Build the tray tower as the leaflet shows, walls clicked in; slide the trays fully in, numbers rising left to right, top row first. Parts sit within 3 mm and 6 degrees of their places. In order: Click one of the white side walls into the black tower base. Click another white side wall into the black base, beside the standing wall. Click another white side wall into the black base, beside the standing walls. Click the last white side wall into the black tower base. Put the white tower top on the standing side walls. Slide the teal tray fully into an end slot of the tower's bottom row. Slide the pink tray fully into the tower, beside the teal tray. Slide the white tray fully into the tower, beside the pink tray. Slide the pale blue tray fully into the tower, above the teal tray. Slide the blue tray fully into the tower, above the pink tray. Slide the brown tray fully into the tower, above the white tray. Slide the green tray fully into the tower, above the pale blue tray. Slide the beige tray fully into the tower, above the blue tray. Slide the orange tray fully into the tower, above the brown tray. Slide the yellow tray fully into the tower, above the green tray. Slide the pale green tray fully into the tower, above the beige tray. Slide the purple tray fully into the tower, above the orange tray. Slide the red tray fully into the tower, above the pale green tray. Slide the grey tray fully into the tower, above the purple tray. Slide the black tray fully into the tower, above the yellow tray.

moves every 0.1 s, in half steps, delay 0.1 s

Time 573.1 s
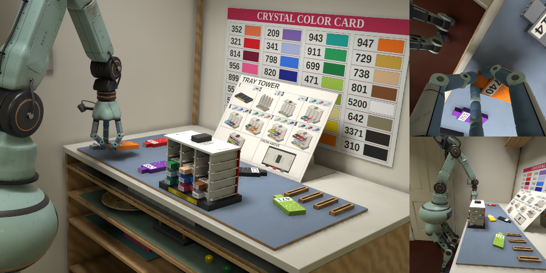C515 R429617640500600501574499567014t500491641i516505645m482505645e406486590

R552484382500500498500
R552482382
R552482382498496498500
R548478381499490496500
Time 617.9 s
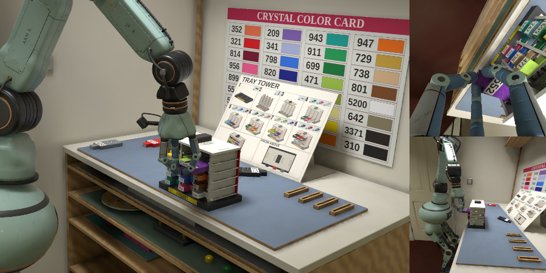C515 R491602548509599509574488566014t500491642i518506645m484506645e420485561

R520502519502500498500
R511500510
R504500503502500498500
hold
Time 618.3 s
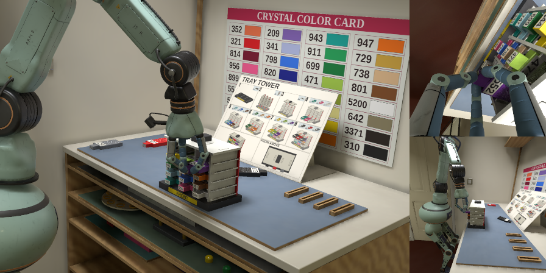C515 R495602551509599510574487565014t500491642i518506645m484506645e422486562

Rm528493483
Rt500505498i476492487m522491487
R504500503t500502499i490498496m509498496
R505500505t500499500i501501500m500501500
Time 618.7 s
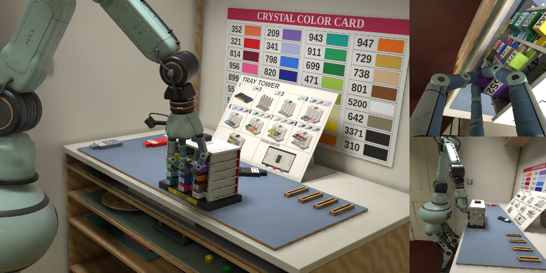C515 R495602551510599510575486565014t500490642i518505645m484505645e422486562

R505500505t500497500i502502500m498502500
R505498505t500495500i504502500m497502500
R503498504t500488502i505505500m494505500
R502500502t500488503i504506500m495506500
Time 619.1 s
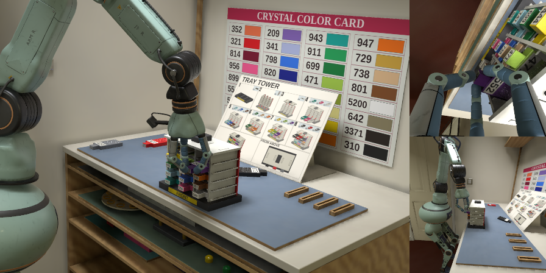C515 R496602553510599510574486565022t500486642i521507646m481508646e423486562

R493504491500500498500t500491503i501505501m497504501
R485506480503500496500t500495502m499502501
R479504473503500496500m500501501
R479502475502500498500t500498501
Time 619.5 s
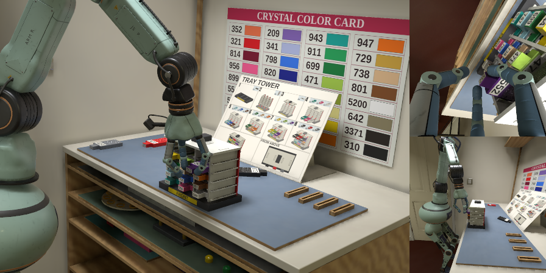C515 R494603550512599511574484565036t500475646i523513647m477513646e422486561

R488500484502500498500
hold
R500500500
hold
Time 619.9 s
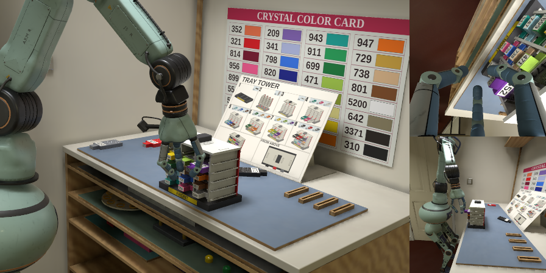C515 R492603547513598512574482565037t500474647i523513647m477513647e420485560

R500500498
R509500491
R518500484502500498500
R523500491
R524500505
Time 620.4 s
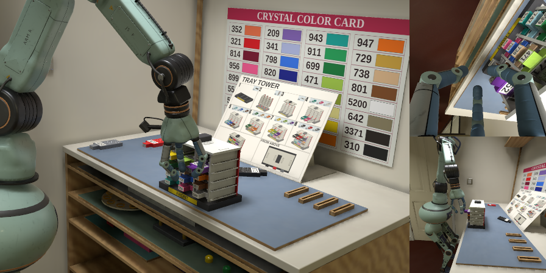C515 R494603545513598513574482565037t500474647i523513647m477513647e422485559

R522500515
R520500519
R516500514
R511500508
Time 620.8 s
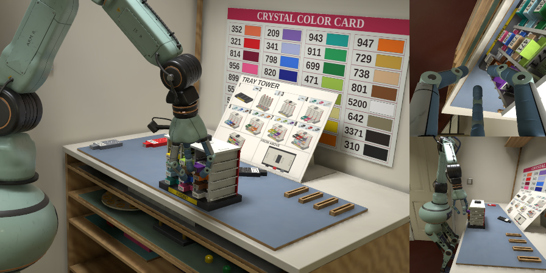C515 R499603548513598513574481565037t500474647i523513647m477513647e425487560

hold
R502500502
Ri499502500
hold
R500500500i500503500
R494500499
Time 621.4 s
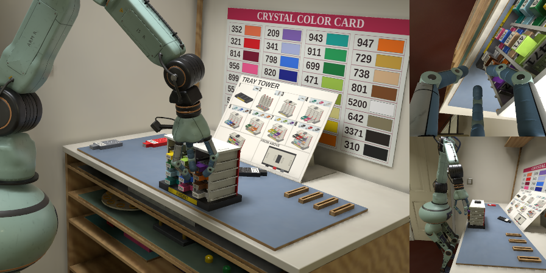C515 R500603549513598513574481565036t500474647i523511647m477513647e426487560

R486498498i500503500
R468498510500504500500
R448500525500506502500i500499500
R429504549497510504500
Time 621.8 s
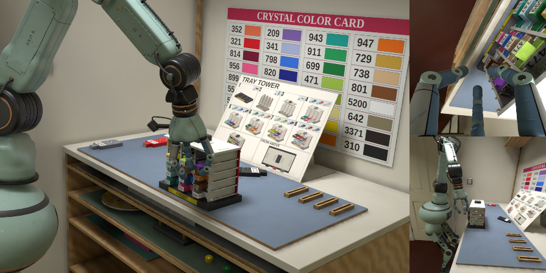C515 R497602549514598513575481564037t500474647i523514647m477513647e423486560

R416508567497512506500
R410510583499514506500
R413510589499518506500
R424510599501522508500
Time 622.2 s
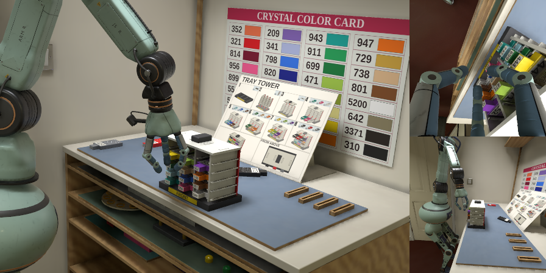C515 R480604563512599510580484557037t500474647i523513647m477513647e409481566

R440510605501526508500
R454512615501534508500
R465512623503540508500
R471514627503542508500
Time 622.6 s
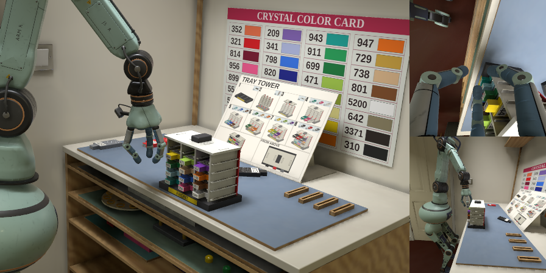C515 R466606586509599507591489539037t500474647i523513647m477513647e402480569

R473512628503540508500
R473512628501534506500
R475512630501526506500
R479512630501510504500
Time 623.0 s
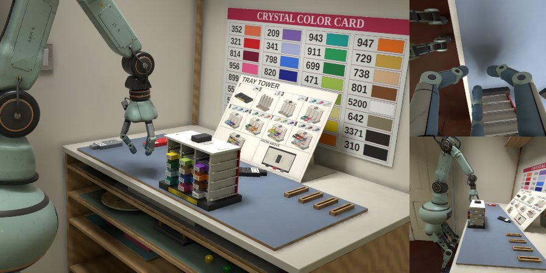C515 R459609613506600504599494511037t500474647i523513647m477513647e407482576

R485512629499492504500
R489512630499472504500
R493512630498458502500
R495512630498454502500
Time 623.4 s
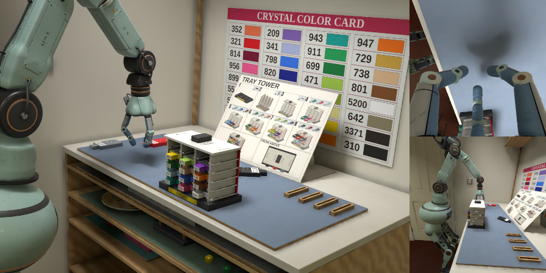C515 R456611641503600502599497516037t500474647i523513647m477513647e414488590

R495512630500454502500
R493514626500454502500
R495516616500456502500
R495520594500464502500
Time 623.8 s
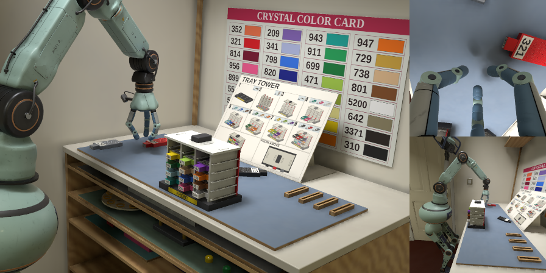C515 R454614669501600501588499548037t500474647i523513647m477513647e419499607

R497522566500476502500
R499520538500486500500
R500518516
hold
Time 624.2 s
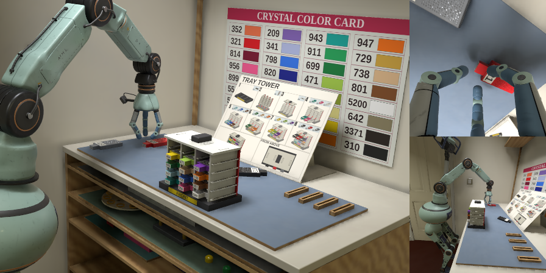C515 R454618684500600499576501565037t500474647i523513647m477513647e421509618

R500504500502500500500
hold
hold
R498506498500498500500
